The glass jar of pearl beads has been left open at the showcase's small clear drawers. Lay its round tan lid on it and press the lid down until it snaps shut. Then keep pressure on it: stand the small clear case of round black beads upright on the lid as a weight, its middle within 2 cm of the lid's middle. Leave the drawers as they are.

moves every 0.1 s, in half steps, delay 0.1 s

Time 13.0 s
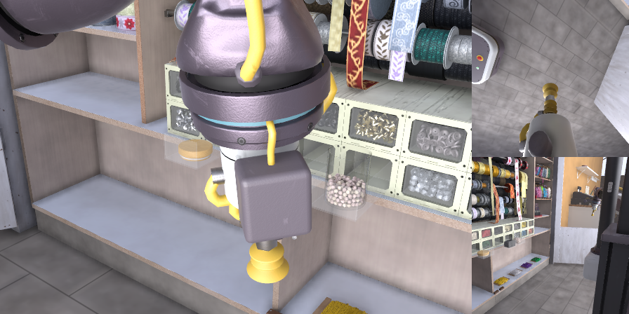C524 R505547310509599513598489514040e476503307

hold
R498502514499498498500
R496506536497494495500
R491508560498490493500
R488512578496486491500
R486514592496484486500
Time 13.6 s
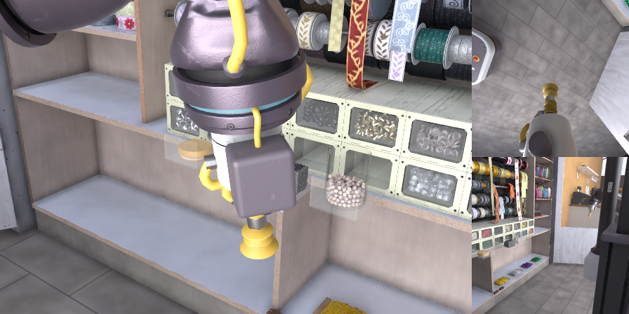C524 R504549322514598511596484522040e473505318

R485514604496484484500
R484514606498482485500
R483516610498482485500
R484516608498482485500
R484516608498482485500
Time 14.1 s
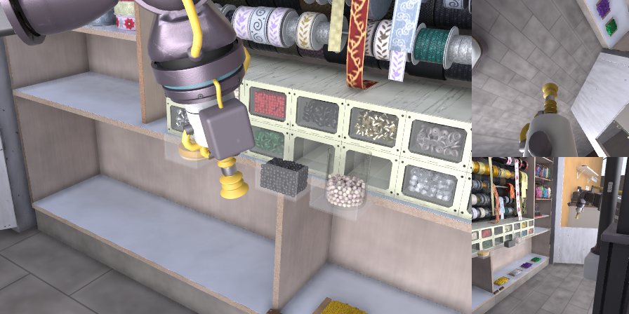C524 R499553351526596511588472538040e463510342

R484516608498482485500
R483516610500482485500
R483516610500482485500
R482516607501482484500
R482516607501482484500
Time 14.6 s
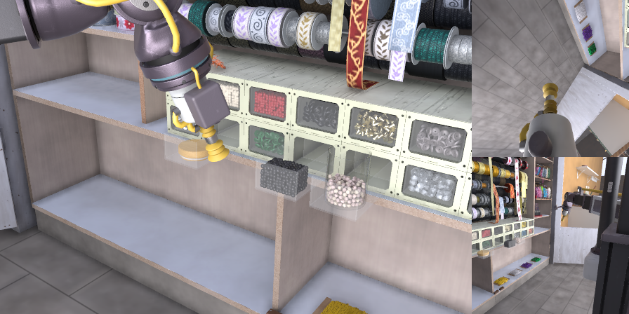C524 R494558384538591516574459553040e454516365

R482518607502482484500
R484518608501482488500
R484518608500480492500
R484518608501480496500
R482518607501480498500
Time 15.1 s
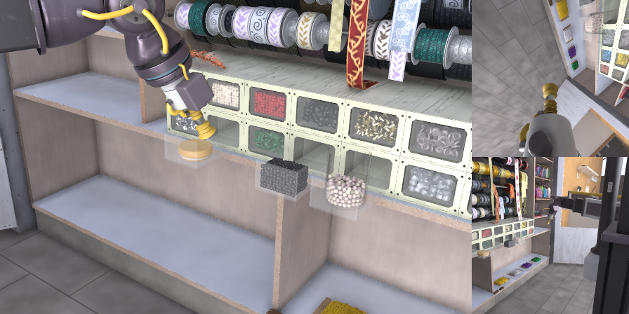C524 R490562411543588523561454564040e448522387

R482520607501482498500
R482520605501482498500
R484520606501480498500
R484520606499480498500
R484524606499482498500
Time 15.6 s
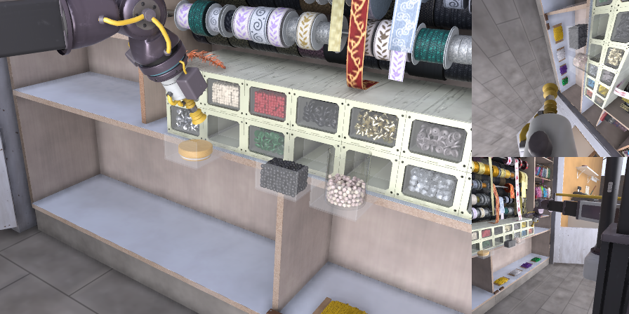C524 R485569443539587530546453575040e447527411

R485524604501482498500
R484524606501482498500
R484526608499482498500
R484528606499482496500
R487530604499480496500
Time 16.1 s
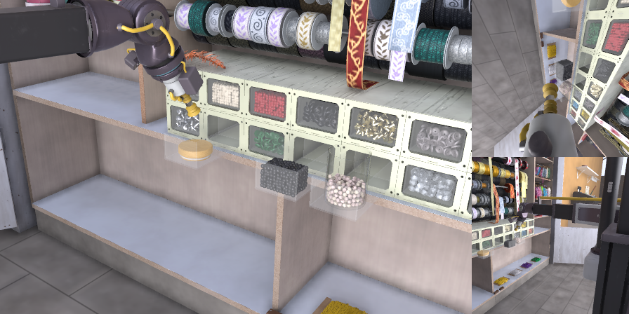C524 R482575469537586535533453582040e446533435

R487530602496482501500
R488532599490482505500
R490534595482482512500
R491534591477484516500
R492536587474484520500
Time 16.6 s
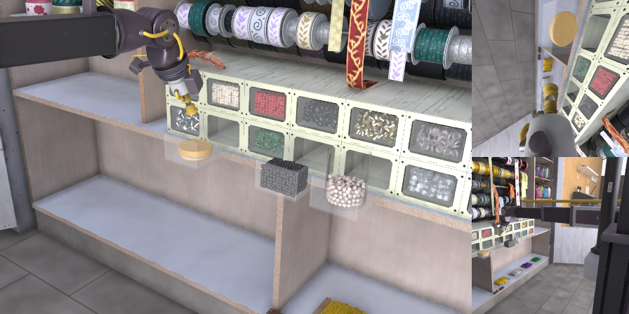C524 R479584496525592529522465591040e450539463

R493540583471484521500
R496546578472486519500
R499550575472486519500
R503550561476490518500
R505546547480496517500
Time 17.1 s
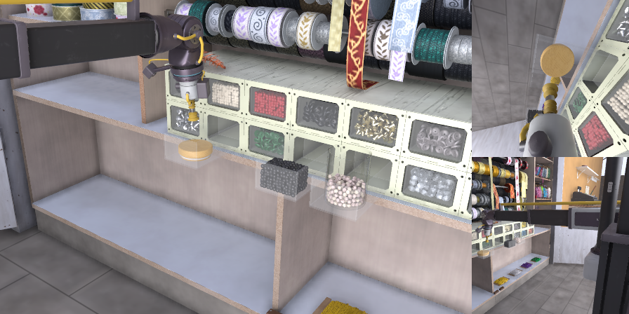C524 R478597517505600506513493599040e461547494

R506540531487500511500
R507530519493500504500
R504516507
R501508502
hold
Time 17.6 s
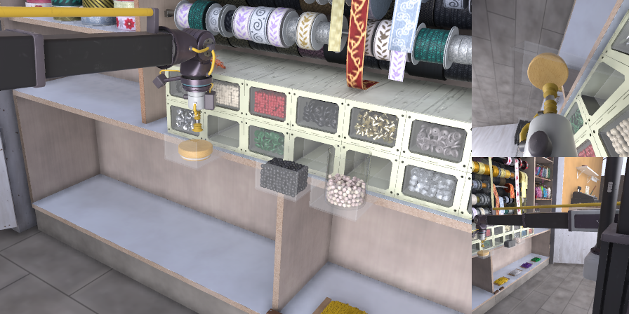C524 R479604522500600499513501599040e465553502

hold
R500500500502500501460
R497508497
R493518496
R493528496
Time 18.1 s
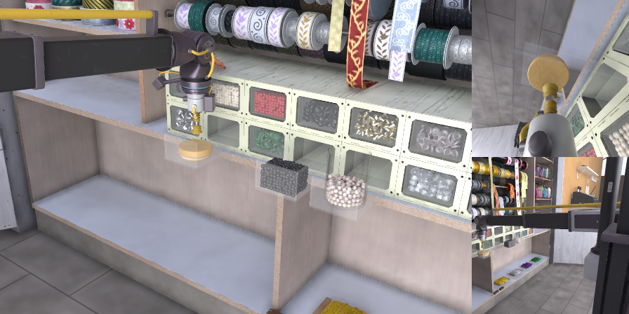C524 R478607521500600500513500599000e464555501

R495530496
R496528499
R498522499
R500516500
R500508500
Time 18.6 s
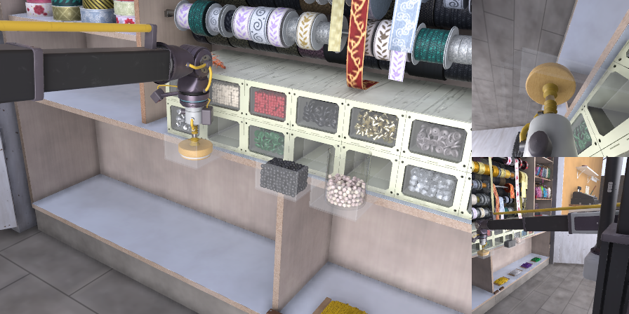C524 R478613521500600500513500599000e463561501

R500504500
hold
hold
R500484500
R500460500
R500434500
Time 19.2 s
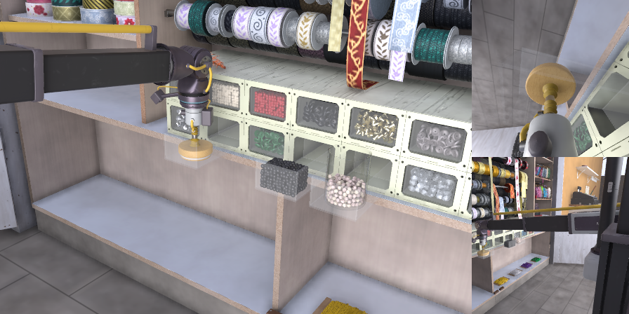C524 R478611521500600500513500599000e463558501

R501422498
R502408499
R508402494501500498500
R529412479511500491500
R552432463522500481500
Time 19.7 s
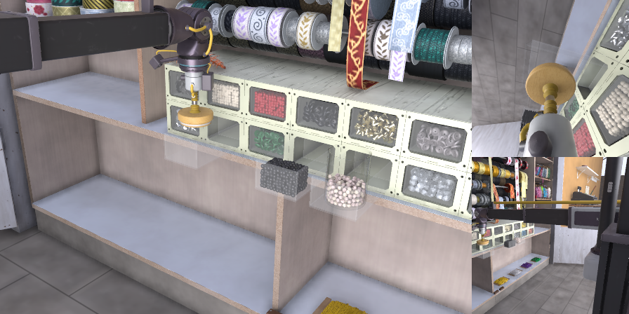C524 R481585519503600504513496599000e464536497

R571460448527500477500
R579482441528500475500
R584496439526500474500
R586498439524502474500
R586498439523502471500
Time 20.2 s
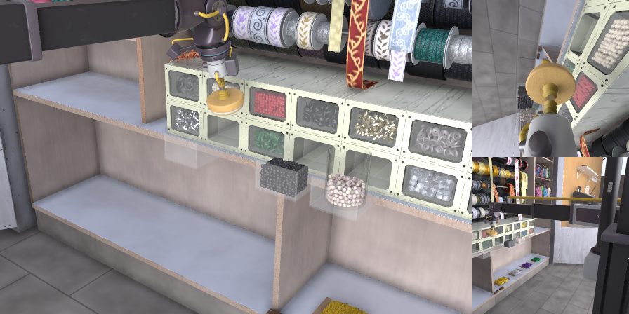C524 R502580503525593527509470595000e473534472

R582500438518502472500
R585502437510502480500
R586502439500502492500
R584500441488500507500
R582500440476500518500
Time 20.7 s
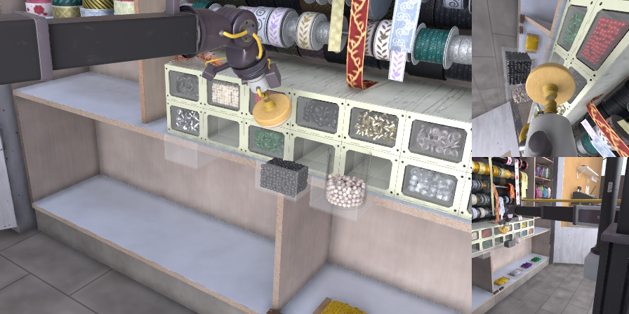C524 R523580488538586533506462592000e488537455

R584500439472502525500
R584500441474502526500
R581500442476500526500
R574506446477500529500
R558512456479500529500
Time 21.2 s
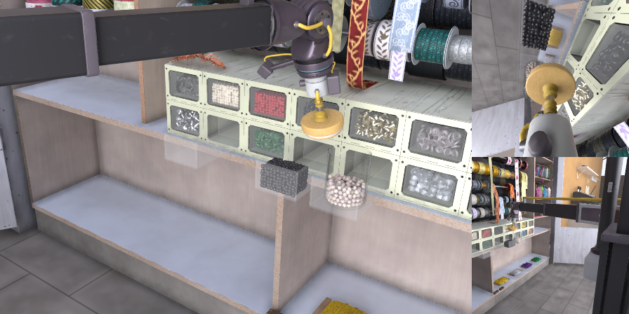C524 R545580472516598511512487598000e520533452

R545516465480500527500
R528518481487500517500
R515518490
R503510497
hold
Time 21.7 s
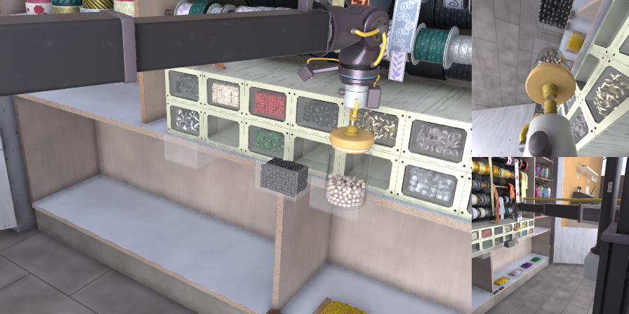C524 R554585465500600500513500599000e533536452

hold
hold
hold
R499504502
R499508504
R499510504
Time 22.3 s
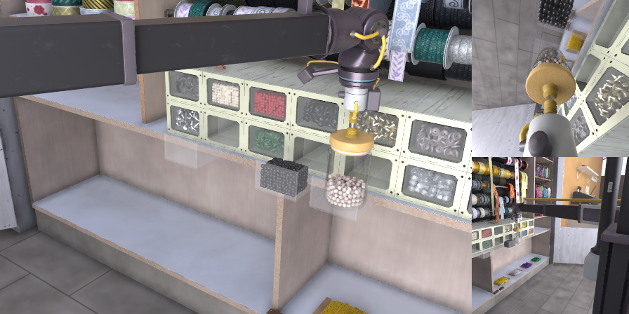C524 R554586466500600500513500599000e533537452

R498510501
R500510500
R500510500
R500510500
R500510500
